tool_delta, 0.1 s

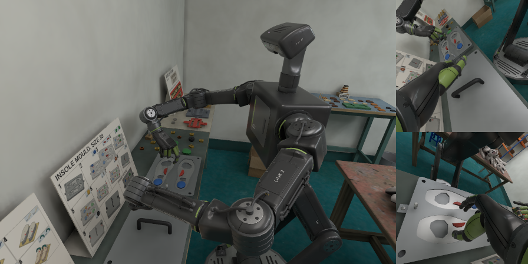R -106 623 990, 0 100 1, 85 1 -52, 62, tips 14 8 125, 24 84 126, 7 85 125, -10 41 66, -22 39 59. L -102 617 608, 0 100 1, -12 1 -99, 0, tips 65 -95 79, 23 -80 105, 5 -84 111, -13 -78 106, -31 -68 91. Base. Camera 699, 2 44 90, 100 -5 0

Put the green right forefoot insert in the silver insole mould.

R534496495499499547501t500501499i500500500m500500500r500500501l500500499 L500499500500500500500t501499500i500501500m500499499r500500500l500500500 B500500500
